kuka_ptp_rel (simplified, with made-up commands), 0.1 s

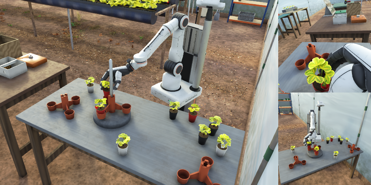R joints 3 -8 133 -85 27 145, 627 -97 157, 64 18 -74, 27 -96 0, 50, tips 21 31 177, 34 102 178, 9 101 178, -14 60 80, -31 60 73. Torso joints 335. Base. Camera 1424 971 967, -61 -59 -53, -72 70 4

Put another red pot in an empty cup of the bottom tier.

PTP_REL {A1 0.03, A2 0.75, A3 0.52, A4 -2.93, A5 -0.18, A6 3.27}
GRIP(34.9)
